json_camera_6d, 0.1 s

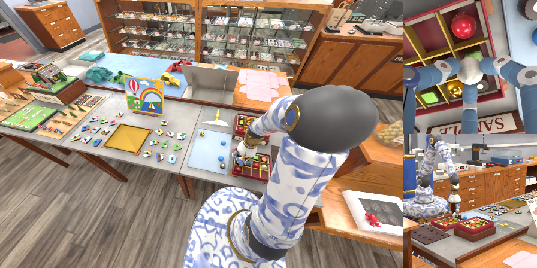R 216 134 720, 0 60 80, -49 -70 52, 25, tips 0 -20 146, 18 10 146, -18 10 146. Base. Camera 713, 0 -61 -80
{"arm": {"position": [0.216, 0.134, 0.720], "rotation": [-0.872, 0.389, -0.297, -0.489, -0.698, 0.523], "gripper": 0.025, "thumb": [0.000, -0.020, 0.146], "index": [0.018, 0.010, 0.146], "middle": [-0.018, 0.010, 0.146]}, "base": [0.000, 0.000, 0.000]}

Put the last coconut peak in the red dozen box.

{"arm": {"position": [0.238, 0.163, 0.704], "rotation": [-0.848, 0.419, -0.324, -0.529, -0.674, 0.515], "gripper": 0.011, "thumb": [0.000, -0.015, 0.144], "index": [0.011, 0.006, 0.143], "middle": [-0.011, 0.007, 0.144]}, "base": [0.000, 0.000, 0.001]}
